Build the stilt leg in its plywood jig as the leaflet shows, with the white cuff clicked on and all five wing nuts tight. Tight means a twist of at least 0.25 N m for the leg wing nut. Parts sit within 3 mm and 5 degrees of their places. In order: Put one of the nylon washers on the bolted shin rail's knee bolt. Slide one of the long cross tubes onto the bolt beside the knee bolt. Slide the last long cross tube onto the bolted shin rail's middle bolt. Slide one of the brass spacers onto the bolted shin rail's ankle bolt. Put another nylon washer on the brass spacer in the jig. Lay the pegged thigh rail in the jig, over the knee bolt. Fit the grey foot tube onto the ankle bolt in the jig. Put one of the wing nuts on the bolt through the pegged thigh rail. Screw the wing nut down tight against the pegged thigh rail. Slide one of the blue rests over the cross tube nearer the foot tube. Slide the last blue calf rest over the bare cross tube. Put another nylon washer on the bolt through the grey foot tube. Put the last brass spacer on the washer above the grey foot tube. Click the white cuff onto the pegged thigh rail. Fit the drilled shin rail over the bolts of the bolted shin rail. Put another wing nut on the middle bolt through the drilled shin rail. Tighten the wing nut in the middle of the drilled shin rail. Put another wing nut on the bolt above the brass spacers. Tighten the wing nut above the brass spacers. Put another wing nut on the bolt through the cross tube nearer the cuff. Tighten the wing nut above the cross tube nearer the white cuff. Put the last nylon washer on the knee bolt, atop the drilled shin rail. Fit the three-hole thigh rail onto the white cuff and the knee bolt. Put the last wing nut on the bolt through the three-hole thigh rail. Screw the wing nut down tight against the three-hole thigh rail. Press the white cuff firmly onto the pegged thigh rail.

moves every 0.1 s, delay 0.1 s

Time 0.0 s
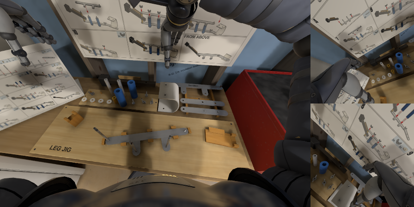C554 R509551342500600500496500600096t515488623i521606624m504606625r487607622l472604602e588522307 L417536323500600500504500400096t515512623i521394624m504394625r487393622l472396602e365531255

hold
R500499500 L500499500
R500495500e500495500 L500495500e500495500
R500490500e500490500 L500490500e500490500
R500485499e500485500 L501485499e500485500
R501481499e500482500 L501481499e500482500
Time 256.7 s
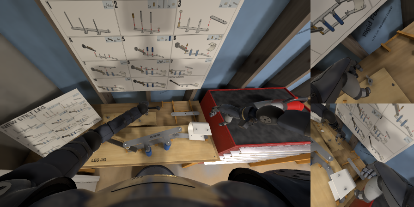C554 R586632318491600499454497589047t515515624i521578626m504578625r488579622l472581610e637540241 L482682365500600503503503400035t515488624i515418625m506457575r490460566l479461560e427616282

L501516500
L500518500
L500515500
hold
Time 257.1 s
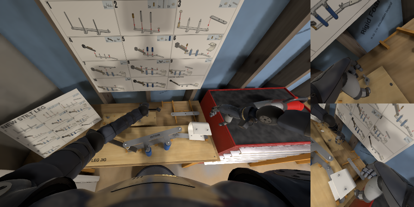C554 R586632318491600499454497589047t515515624i521578626m504578625r488579622l472581610e637540241 L483688365500600503504503400035t515488624i515418625m506457575r490460566l479461560e430617281

L499502499
hold
L500500500
hold
Lt500495500i500505500
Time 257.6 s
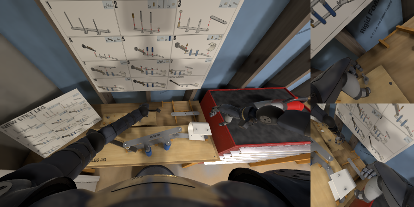C554 R586632318491600499454497589047t515515624i521578626m504578625r488579622l472581610e637540241 L482689365500600503504503400035t515488624i515418625m506457575r490460566l479461560e431617281

hold
Li500505500
Lt500496500i500505500
Li500505500
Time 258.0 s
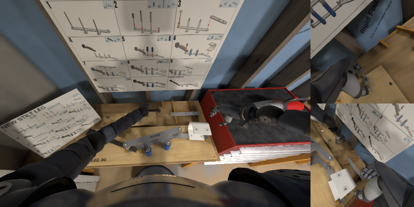C554 R586632318491600499454497589047t515515624i521578626m504578625r488579622l472581610e637540241 L482689365500600503504503400028t515483624i515424626m506457575r490460566l479461560e431617281

Lt500496500i500505500
Lt500496500i500505500
Lt500496500i500506500
Lt500499500i500503499
Lt501494499i501507498m500500498r500500498l500500499
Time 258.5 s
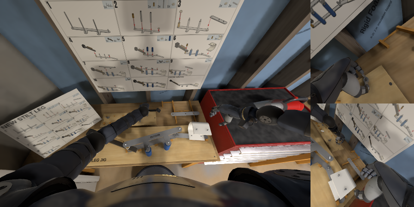C554 R586632318491600499454497589047t515515624i521578626m504578625r488579622l472581610e637540241 L482689365500600503504503400022t515480624i515429626m506457575r490460566l479461560e431617281

Lt501489498i502511497m500500497r500500497l501500497
Lt501488498m500500497r500500497
Lt501488498i501511498m500500497r500500497l501500497
Lm500500497r500500497l501500497
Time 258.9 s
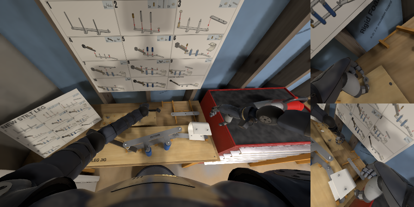C554 R586632318491600499454497589047t515515624i521578626m504578625r488579622l472581610e637540241 L482689365500600503504503400021t515479624i516430625m507457572r490460563l479461557e431617281

Lm500500497r500500497
Lm500500497r500500497l500500498
hold
Lm500500497r500499497l500499498
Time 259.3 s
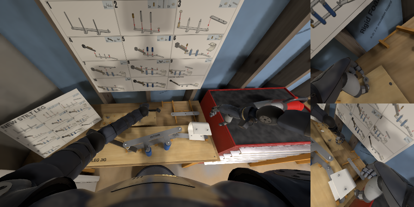C554 R586632318491600499454497589047t515515624i521578626m504578625r488579622l472581610e637540241 L482689365500600503504503400021t515479624i515430625m507457568r491460559l479461554e431617281

hold
Lm500500497
L499501499m500499498r499499499l500499499
hold
hold
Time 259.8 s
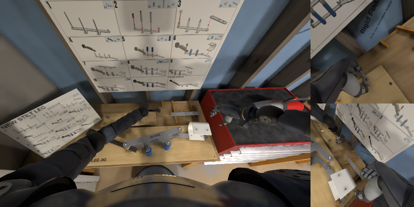C554 R586632318491600499454497589047t515515624i521578626m504578625r488579622l472581610e637540241 L482689365500600503504503400021t515479624i515430625m507456564r490459557l479460552e431617281

L499499499m500499499r500498499l500499499
L499490497500501500500
L498480494500502500500
L493472483500505500500
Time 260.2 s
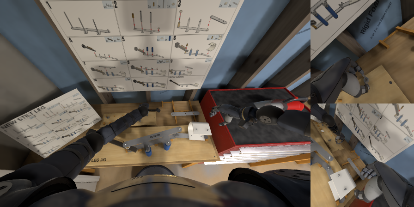C554 R586632318491600499454497589047t515515624i521578626m504578625r488579622l472581610e637540241 L482686364500600503503503400021t515479624i515430625m507455563r490457556l478458551e429617280

L488470470500508500500e459497487
L485471461500510500500e453494482
L484473456499512500500e453492479
L483475453499513500500e454489477
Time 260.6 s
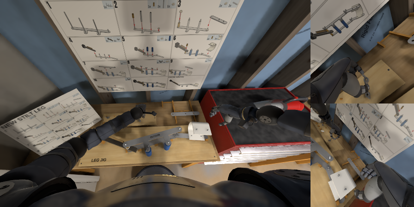C554 R586632318491600499454497589047t515515624i521578626m504578625r488579622l472581610e637540241 L477674350501600504491504400021t515479624i515430625m507455563r490457556l478458551e414616275

L483477452499513500500e455486476
L483478452499514500500e457482476
L483479452499515500500e458478476
L483479452499514500500e460474476
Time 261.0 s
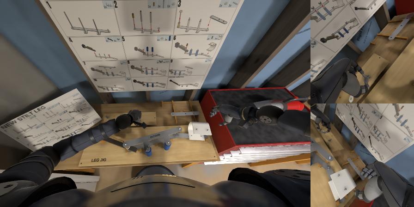C554 R586632318491600499454497589047t515515624i521578626m504578625r488579622l472581610e637540241 L469663330501600504471504404021t515479624i515430625m507455563r490457556l478458551e394610264

L482479451499514500500e462471475
L482479452500513500500e464468474
L483480452499512500500
L484482454499511500500
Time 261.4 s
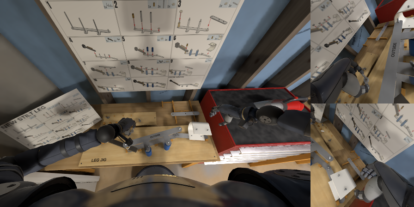C554 R586632318491600499454497589047t515515624i521578626m504578625r488579622l472581610e637540241 L462654309501600504453504412021t515479624i515430625m507455563r490457556l478458551e378598254

L485486458499510500500
L488493467499507499500
L492499478499504499500
L496501489500502500500
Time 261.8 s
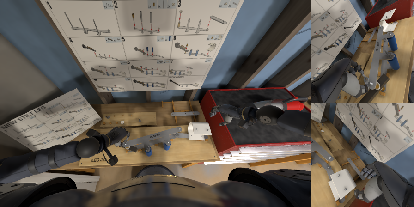C554 R586632318491600499454497589047t515515624i521578626m504578625r488579622l472581610e637540241 L456649293502600503443504418021t515479624i515430625m507455563r490457556l478458551e368585243

hold
hold
hold
hold
